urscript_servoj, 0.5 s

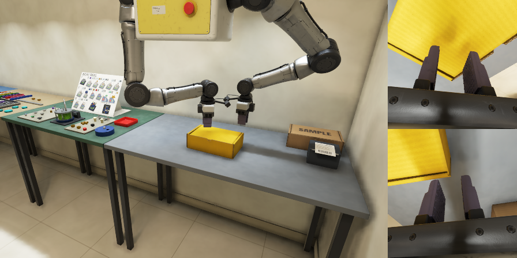R joints 49 42 -107 114 40 -67 0, 294 -174 137, 0 0 -100, 100 -4 0, 26. L joints -14 0 -47 107 -11 -97 -18, 204 -19 128, 2 1 -100, -88 -47 -2, 36. Torso joints 582. Base. Camera -758 -396 503, 84 39 -37, 43 -90 2
servoj([0.8612, 0.7345, -1.8693, 1.9875, 0.7000, -1.1712, -0.0069]) # right
rq_move(184) # right
servoj([-0.2362, 0.0081, -0.8172, 1.8662, -0.1864, -1.6873, -0.3058]) # left
rq_move(158) # left
set_torso([0.582])
set_base([0.000, 0.000, 0.0000])

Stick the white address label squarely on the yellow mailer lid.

servoj([0.6431, 1.1223, -1.9348, 2.1034, -0.1491, -0.9965, 0.2741]) # right
servoj([-0.2714, -0.1030, -0.6144, 1.8982, -0.2434, -1.7224, -0.0226]) # left
rq_move(202) # left
set_base([0.000, 0.000, 0.0002])
